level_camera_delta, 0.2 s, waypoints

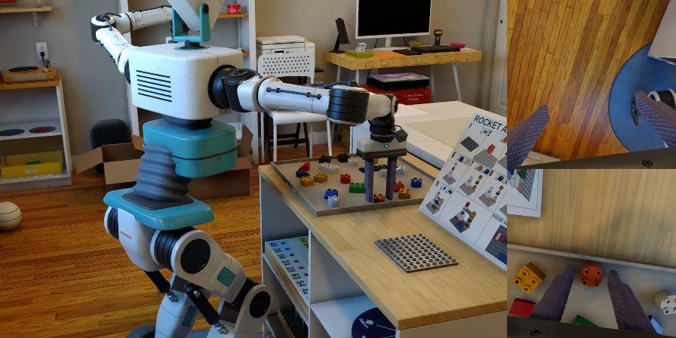R 336 612 1571, -1 100 -1, -97 -1 -25, 50. L -281 402 2291, 0 100 0, 67 0 -74, 128. Base. Camera 640, -1 32 95, 100 3 0

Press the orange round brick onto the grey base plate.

R500502500500500500500 L500500500 B500500500
